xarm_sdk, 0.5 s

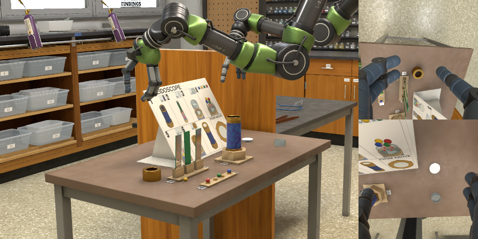R 672 -93 272, 5 2 -100, 10 -100 -2, 126, tips 0 -75 146, 12 74 147, -12 74 147. L 484 635 316, 25 9 -96, 96 7 26, 51, tips 0 35 146, 12 -34 147, -12 -34 147. Base. Camera -645 1773 540, 64 -75 -19, -76 -65 -2
right.set_servo_cartesian([671.6, -92.8, 272.3, -179.0, -3.1, 5.4])
right.set_gripper_position(850)
right.move_thumb(0.0, -74.9, 145.6)
right.move_index(11.5, 73.6, 146.7)
right.move_middle(-11.5, 73.6, 146.7)
left.set_servo_cartesian([484.3, 634.7, 316.0, 165.0, -3.7, 95.4])
left.set_gripper_position(346)
left.move_thumb(0.0, 34.9, 146.0)
left.move_index(11.5, -33.6, 147.0)
left.move_middle(-11.5, -33.6, 147.0)
base.move(0.0, 0.0, 0.0)

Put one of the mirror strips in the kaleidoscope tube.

right.set_servo_cartesian([671.5, -93.2, 272.3, -179.0, -3.1, 5.4])
left.set_servo_cartesian([490.9, 555.8, 279.7, 159.8, -4.9, 95.9])
left.set_gripper_position(126)
left.move_thumb(0.0, 20.7, 144.8)
left.move_index(11.5, -21.0, 145.9)
left.move_middle(-11.5, -21.0, 145.9)
base.move(0.0, 0.1, 0.0)
